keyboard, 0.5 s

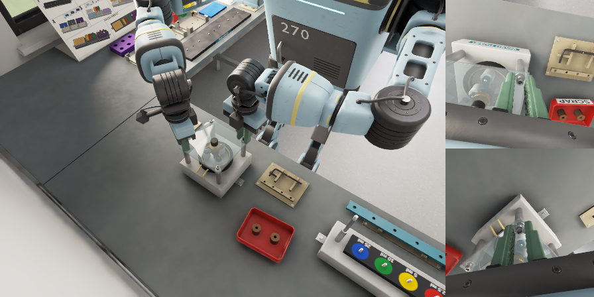R -130 642 499, 0 100 1, -41 0 91, 16. L 39 642 519, 0 100 0, 74 1 -67, 16. Base. Camera 781, -3 80 60, 100 3 0

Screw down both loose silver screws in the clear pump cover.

R> q62 L> q62
